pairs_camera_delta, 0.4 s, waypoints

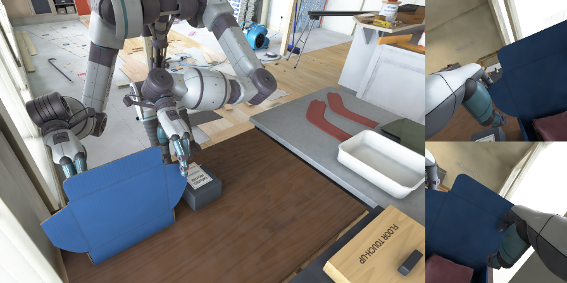R -318 125 651, 27 94 22, 43 9 -90, 48, tips 21 11 153, 21 105 155, 9 54 92. L -108 70 743, 3 96 27, -62 -20 76, 49, tips 21 -10 153, 21 -105 155, 9 -55 92. Base. Camera 736, 3 -79 -61

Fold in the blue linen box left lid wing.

R: position x=+0 y=+0 z=+0 rotation rx=+0.8 ry=-0.5 rz=+0.1 grip=+1 thumb thumb_x=+0 thumb_y=+0 thumb_z=+0 index index_x=-1 index_y=+0 index_z=+0 middle middle_x=+0 middle_y=+0 middle_z=+0 | L: position x=-9 y=-9 z=+11 rotation rx=-0.3 ry=+0.1 rz=+0.4 grip=+1 thumb thumb_x=+0 thumb_y=+0 thumb_z=+0 index index_x=+0 index_y=+0 index_z=+0 middle middle_x=+0 middle_y=+0 middle_z=+0 | base forward=-1 left=+0 turn_left=+0.0
